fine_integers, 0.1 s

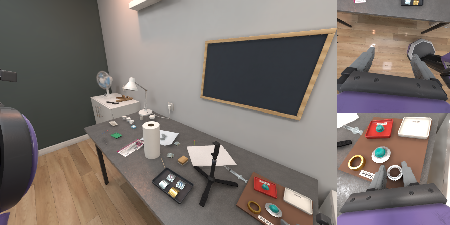R 540 -373 32, 80 -9 -60, -11 -99 0, 40. L 350 466 436, 32 -21 -92, -62 -78 -3, 94. Base. Camera 141 19 628, 91 19 -37, 21 -98 0
54029,-37316,3201,27552,-1558,13869,4013,34982,46574,43570,28196,-9933,5761,9400,0,0,0

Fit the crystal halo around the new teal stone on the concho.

54894,-36987,5513,27546,-1551,13866,3520,34966,46587,43571,28195,-9932,5763,9400,2,0,-4
